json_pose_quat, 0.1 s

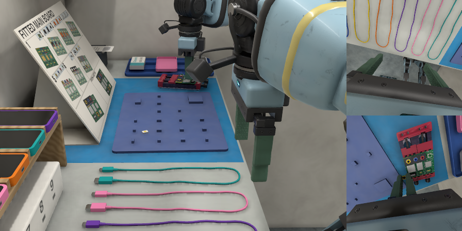R 446 -399 56, 0 0 -100, -26 -97 1, 10. L 404 226 142, 0 0 -100, 0 -100 0, 110. Base. Camera 537 722 426, -3 -91 -41, -100 4 0
{"right": {"position": [0.446, -0.399, 0.056], "rotation": [0.002, 0.992, -0.129, -0.002], "gripper": 0.010}, "left": {"position": [0.404, 0.226, 0.142], "rotation": [0.001, 1.000, 0.000, 0.000], "gripper": 0.110}, "base": [0.000, 0.000, 0.000]}

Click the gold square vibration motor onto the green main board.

{"right": {"position": [0.433, -0.432, 0.052], "rotation": [0.005, 0.993, -0.114, -0.005], "gripper": 0.008}}
